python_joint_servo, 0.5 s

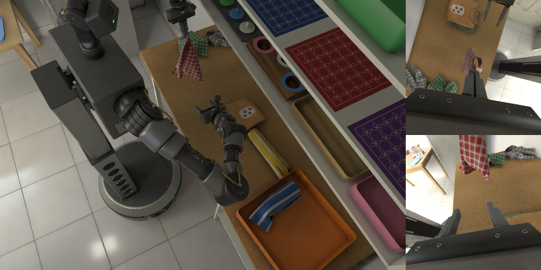R joints 37 64 -58 126 -39 5 53, 386 -175 985, 11 84 -54, 99 -13 0, 61. L joints 115 29 -98 117 -60 22 94, 454 78 1178, -3 -37 -93, -100 5 1, 2. Torso joints 822. Base. Camera -63 -752 2175, 27 35 -90, 82 -57 2
right.servo_j([0.646, 1.111, -1.017, 2.200, -0.688, 0.093, 0.923])
right.gripper.move(0.061)
left.servo_j([2.010, 0.498, -1.715, 2.041, -1.048, 0.384, 1.637])
left.gripper.move(0.002)
torso.move(0.822)
base.move(0.000, 0.000, 0.000)

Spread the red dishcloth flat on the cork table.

right.servo_j([0.639, 1.109, -1.016, 2.194, -0.677, 0.102, 0.917])
left.servo_j([2.006, 0.466, -1.701, 2.026, -1.043, 0.391, 1.633])
left.gripper.move(0.000)
